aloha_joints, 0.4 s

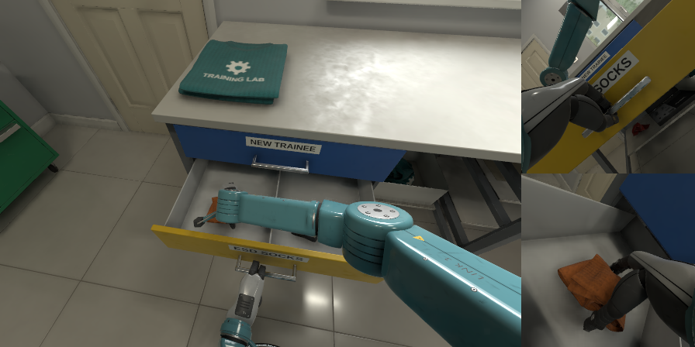R joints 72 -6 -91 60 18 -61 76, 580 95 532, 0 -1 -100, 98 17 0, 96, tips 15 -12 122, 21 106 124, 4 106 125. L joints 5 16 -61 95 -98 -50 104, 392 4 541, 68 -16 -71, -69 17 -70, 0, tips 17 -39 124, 21 -50 124, 5 -45 123. Torso joints 106. Base. Head 0 52. Camera 243 0 1147, 62 0 -79, 0 -100 0
[0.082, 0.286, -1.064, 1.666, -1.719, -0.865, 1.811, 0.00, 0.017, -0.039, 0.124, 0.021, -0.050, 0.124, 0.005, -0.045, 0.123, 1.254, -0.107, -1.597, 1.051, 0.308, -1.068, 1.328, 1.00, 0.015, -0.012, 0.122, 0.021, 0.106, 0.124, 0.004, 0.106, 0.125, 0.106, 0.000, 0.000, 0.000, 0.002, 0.907]

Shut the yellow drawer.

[0.075, 0.290, -1.068, 1.677, -1.722, -0.865, 1.806, 0.00, 0.020, -0.061, 0.116, 0.019, -0.031, 0.114, 0.005, -0.042, 0.121, 1.291, -0.065, -1.563, 1.189, 0.332, -1.172, 1.316, 1.00, 0.015, -0.012, 0.122, 0.021, 0.107, 0.124, 0.004, 0.107, 0.126, 0.106, 0.000, 0.000, 0.000, 0.002, 0.907]
